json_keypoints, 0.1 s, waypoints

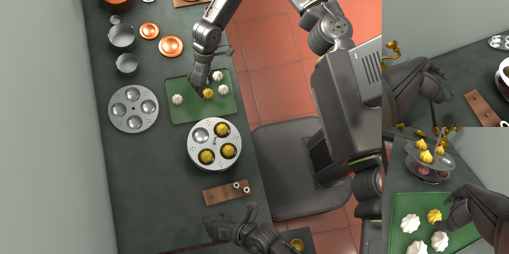R 402 -227 55, -19 17 -97, 65 76 0, 27, tips 12 12 105, 12 66 105, 6 37 62, -8 34 55, -19 34 49. L 469 187 131, 0 -47 -88, -100 0 0, 17, tips 13 -19 104, 13 -60 105, 5 -37 62, -9 -33 56, -18 -33 50. Base. Camera 553 270 1402, -5 -27 -96, -98 20 0
{"right": {"points": [425.0, -247.2, 170.8, 386.5, -245.0, 54.8, 416.9, -209.3, 54.9], "thumb": [12.2, 12.2, 104.6], "index": [12.5, 66.4, 105.5], "middle": [5.6, 36.9, 61.9], "ring": [-8.5, 33.9, 55.3], "little": [-18.5, 33.9, 48.8]}, "left": {"points": [468.4, 243.1, 237.3, 450.0, 186.7, 131.3, 487.1, 186.8, 131.4], "thumb": [12.7, -18.6, 104.1], "index": [12.9, -59.8, 105.4], "middle": [5.4, -36.9, 62.4], "ring": [-8.6, -33.2, 55.7], "little": [-18.1, -32.7, 50.5]}, "base": [0.0, 0.0, 0.000]}

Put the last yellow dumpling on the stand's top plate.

{"right": {"points": [419.8, -243.3, 140.5, 381.3, -241.0, 24.5, 411.7, -205.1, 24.6], "thumb": [12.3, 12.0, 104.6], "index": [12.5, 66.5, 105.5], "middle": [5.6, 36.9, 62.0], "ring": [-8.5, 34.0, 55.8], "little": [-18.3, 33.9, 48.5]}, "left": {"points": [468.8, 243.0, 237.3, 450.3, 187.0, 131.1, 487.6, 187.2, 131.1], "thumb": [12.5, -18.3, 104.0], "index": [12.9, -60.0, 105.4], "middle": [5.4, -37.0, 61.9], "ring": [-8.7, -33.9, 54.8], "little": [-17.4, -33.0, 49.9]}, "base": [0.3, 0.7, -0.001]}
